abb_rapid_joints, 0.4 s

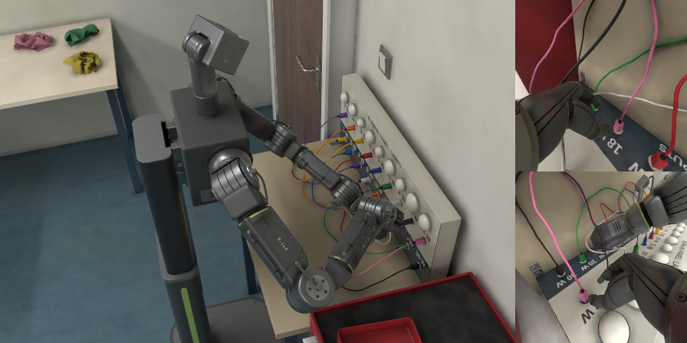R joints 28 52 -39 113 47 -59 -70, 536 -232 200, 72 -29 -63, 0 91 -42, 14, tips 13 21 104, 13 58 106, 5 37 60, -8 34 53, -18 33 48. L joints 42 1 -75 74 12 -57 -38, 532 -104 85, 72 29 -63, 1 91 42, 14, tips 13 -21 105, 13 -58 105, 6 -37 63, -9 -33 56, -18 -33 50. Torso joints 844. Base. Camera -56 -1212 1440, 14 73 -67, 97 -24 -6
T_ROB_R: MoveAbsJ [27.9,52.2,-39.3,113.4,46.8,-58.6,-69.8], vmax, fine, tool0;
T_ROB_R: g_MoveTo 14.1;
T_ROB_R: Set_thumb [13.3,21.0,104.4];
T_ROB_R: Set_index [12.6,58.1,105.8];
T_ROB_R: Set_middle [5.1,37.3,59.6];
T_ROB_R: Set_ring [-8.0,33.8,53.4];
T_ROB_R: Set_little [-18.4,33.3,48.3];
T_ROB_L: MoveAbsJ [42.3,1.5,-74.6,74.4,11.9,-56.9,-38.5], vmax, fine, tool0;
T_ROB_L: g_MoveTo 14.0;
T_ROB_L: Set_thumb [12.6,-20.8,104.5];
T_ROB_L: Set_index [13.0,-58.2,105.1];
T_ROB_L: Set_middle [5.6,-36.5,62.7];
T_ROB_L: Set_ring [-8.7,-33.5,55.6];
T_ROB_L: Set_little [-18.0,-33.1,50.0];
Set_torso [844.3];
Set_base [0.0,0.0,0.0];

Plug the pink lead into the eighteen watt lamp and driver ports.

T_ROB_R: MoveAbsJ [27.7,52.3,-39.2,113.7,46.6,-58.7,-69.3], vmax, fine, tool0;
T_ROB_R: Set_thumb [13.2,21.0,104.4];
T_ROB_R: Set_index [12.5,57.8,105.8];
T_ROB_R: Set_middle [5.3,37.4,61.3];
T_ROB_R: Set_ring [-8.0,33.8,55.0];
T_ROB_R: Set_little [-17.5,32.3,49.6];
T_ROB_L: MoveAbsJ [41.2,2.4,-74.7,78.7,9.8,-59.9,-36.4], vmax, fine, tool0;
T_ROB_L: Set_thumb [12.8,-20.9,104.5];
T_ROB_L: Set_index [12.5,-58.2,105.2];
T_ROB_L: Set_middle [5.6,-36.6,62.9];
T_ROB_L: Set_little [-17.4,-33.2,49.3];
